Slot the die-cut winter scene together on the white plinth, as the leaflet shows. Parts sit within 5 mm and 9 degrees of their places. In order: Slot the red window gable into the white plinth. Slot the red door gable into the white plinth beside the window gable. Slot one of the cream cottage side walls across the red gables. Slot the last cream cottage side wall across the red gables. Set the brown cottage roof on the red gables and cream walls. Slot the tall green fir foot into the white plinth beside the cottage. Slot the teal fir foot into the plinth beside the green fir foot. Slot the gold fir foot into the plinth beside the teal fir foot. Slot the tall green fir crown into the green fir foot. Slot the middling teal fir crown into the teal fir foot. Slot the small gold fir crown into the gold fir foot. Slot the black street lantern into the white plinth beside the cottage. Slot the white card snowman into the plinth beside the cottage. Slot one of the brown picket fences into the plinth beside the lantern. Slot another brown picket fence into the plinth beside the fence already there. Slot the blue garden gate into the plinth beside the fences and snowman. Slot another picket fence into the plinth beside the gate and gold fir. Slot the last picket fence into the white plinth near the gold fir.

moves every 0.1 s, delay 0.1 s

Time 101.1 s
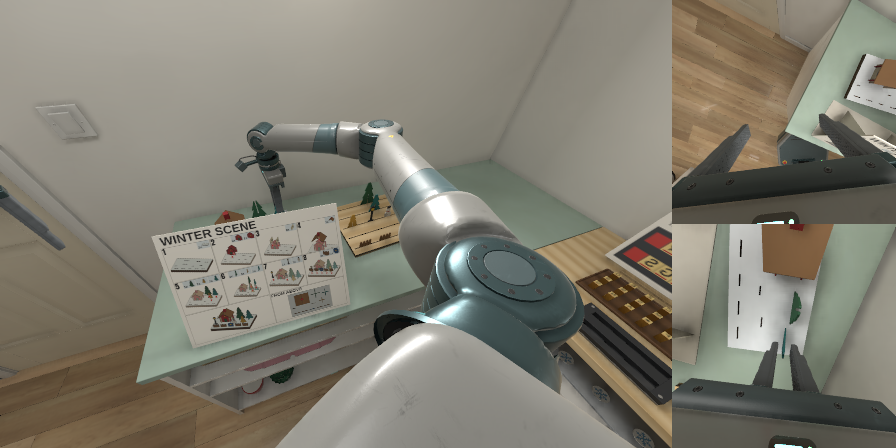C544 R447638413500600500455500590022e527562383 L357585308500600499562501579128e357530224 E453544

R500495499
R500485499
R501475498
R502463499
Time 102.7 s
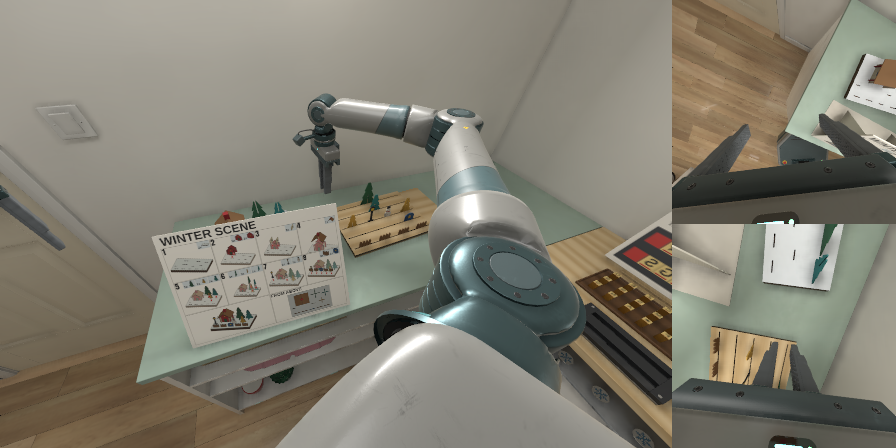C544 R496622419499600500458500591022e572555378 L357585308500600499562501579128e356530224 E453544

R570505507500501499500
R570505507500502500500
R570506507
R570506508
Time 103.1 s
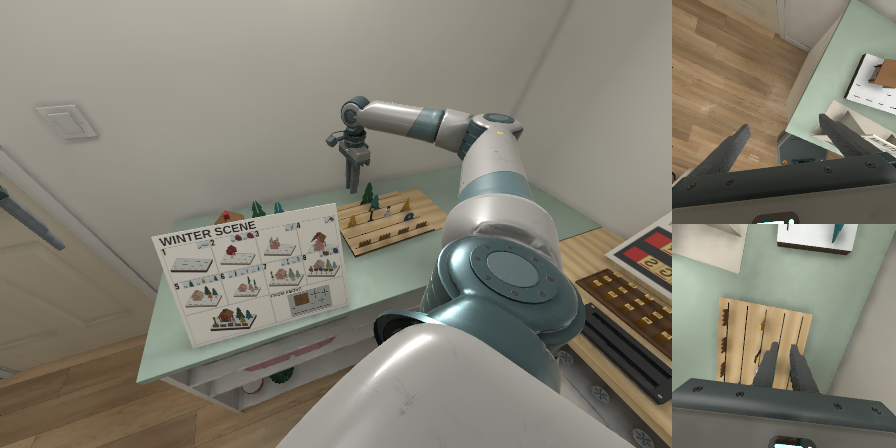C544 R520624422500600500459500591022e588555370 L357585308500600499562501579128e356530224 E453544

R570506508500501500500
R570507508500501499500
R570507507
R570508507500502499500
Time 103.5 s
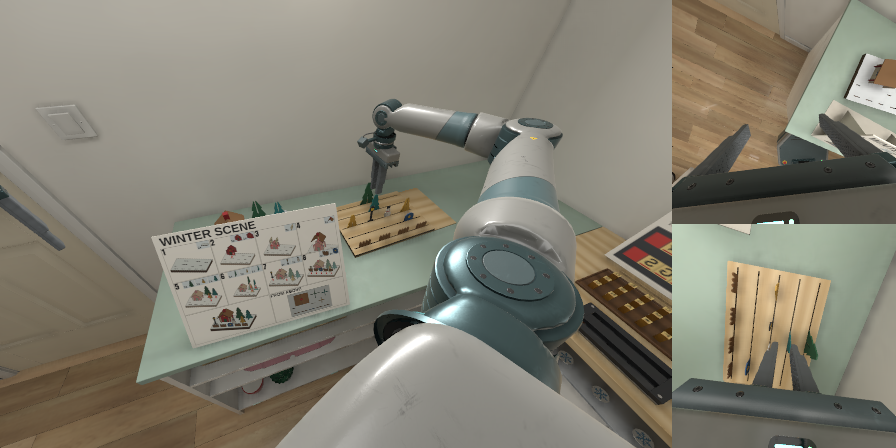C544 R543627425500600500460500592022e601555362 L356585308500600499562501579128e356530224 E453544

R569510507
R564512507
R557514506500501500500
R541516504
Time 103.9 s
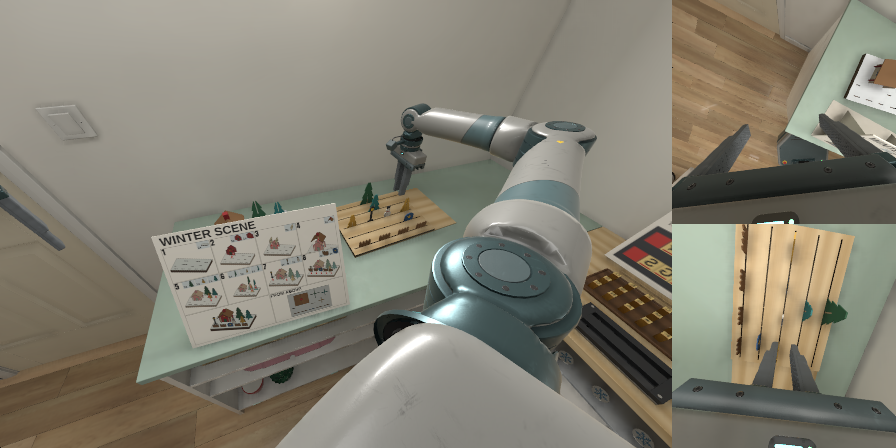C544 R564631428500600500462500592022e609554356 L356585308500600499562501579128e356530224 E453544

R525516502
R512512500
hold
hold
